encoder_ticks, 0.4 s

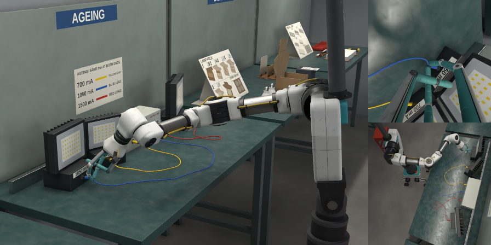R joints 83 7 -84 69 41 -77 74, 850 29 37, 58 -8 -81, 80 -11 58, 33, tips 0 53 154, 10 -1 198, -7 -1 197. Torso joints 256. Base. Camera 127 1679 811, 22 -93 -30, -97 -23 1
2996,2129,1087,2833,2520,1170,2889,33,0,53,154,10,-1,198,-7,-1,197,256,0,0,2048

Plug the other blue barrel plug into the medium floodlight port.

2996,2127,1088,2824,2523,1175,2883,33,0,52,154,-5,-3,194,9,-4,191,256,0,0,2048
